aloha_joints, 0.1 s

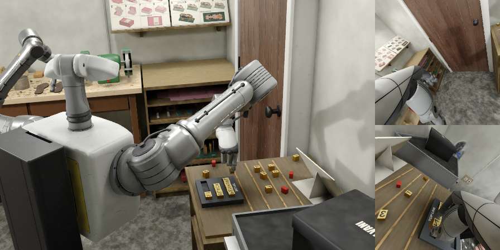R joints 108 36 -121 80 -53 90 4, 565 -138 91, 5 4 -100, -74 -67 -7, 7, tips 16 34 134, 18 66 136, 7 49 68, -11 45 61. L joints -16 82 64 124 96 -101 25, 381 557 338, 0 0 -100, -100 0 0, 104, tips 9 10 133, 25 -112 135, 6 -113 135, -11 -113 131. Torso joints 685. Camera -527 -882 823, 70 60 -39, 64 -77 -5
[-0.280, 1.435, 1.117, 2.170, 1.667, -1.755, 0.440, 1.00, 0.009, 0.010, 0.133, 0.025, -0.112, 0.135, 0.006, -0.113, 0.135, -0.011, -0.113, 0.131, 1.890, 0.637, -2.115, 1.392, -0.922, 1.569, 0.065, 0.07, 0.016, 0.034, 0.134, 0.018, 0.066, 0.136, 0.007, 0.049, 0.068, -0.011, 0.045, 0.061, 0.685]

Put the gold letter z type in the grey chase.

[-0.280, 1.436, 1.118, 2.169, 1.668, -1.756, 0.439, 1.00, 0.009, 0.010, 0.133, 0.025, -0.112, 0.135, 0.006, -0.113, 0.135, -0.011, -0.113, 0.131, 1.881, 0.708, -2.118, 1.485, -0.783, 1.472, 0.367, 0.00, 0.018, 0.055, 0.127, 0.021, 0.046, 0.128, 0.007, 0.049, 0.068, -0.011, 0.047, 0.060, 0.685]
